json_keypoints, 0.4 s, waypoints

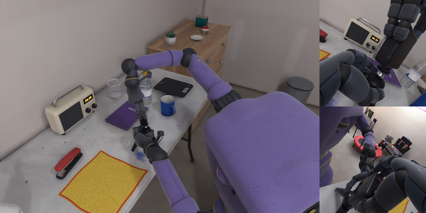R 465 -383 199, -13 13 -98, 18 98 11, 54, tips 18 6 106, 26 76 106, 7 76 106. L 455 -366 101, -45 -84 -30, -89 46 1, 35, tips 17 -17 105, 26 -68 106, 7 -68 106. Camera 591 375 812, -21 -77 -61, -97 26 0
{"right": {"points": [481.4, -399.4, 316.5, 458.7, -419.8, 194.6, 471.9, -347.1, 202.7], "thumb": [18.0, 5.7, 105.7], "index": [26.3, 75.6, 106.3], "middle": [7.2, 75.6, 106.3]}, "left": {"points": [508.3, -264.6, 137.4, 430.5, -353.0, 101.5, 479.3, -378.6, 101.0], "thumb": [17.3, -17.0, 105.1], "index": [26.3, -67.7, 106.2], "middle": [7.2, -67.8, 106.2]}}

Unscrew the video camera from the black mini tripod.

{"right": {"points": [482.9, -400.3, 332.2, 454.2, -434.4, 209.5, 479.2, -335.3, 219.1], "thumb": [17.2, -13.0, 103.2], "index": [26.3, 94.2, 105.8], "middle": [7.2, 91.7, 106.3]}, "left": {"points": [507.9, -264.3, 135.1, 436.4, -355.9, 98.7, 472.4, -374.9, 98.4], "thumb": [12.8, -47.7, 94.2], "index": [26.3, -43.7, 97.2], "middle": [8.2, -55.6, 104.2]}}
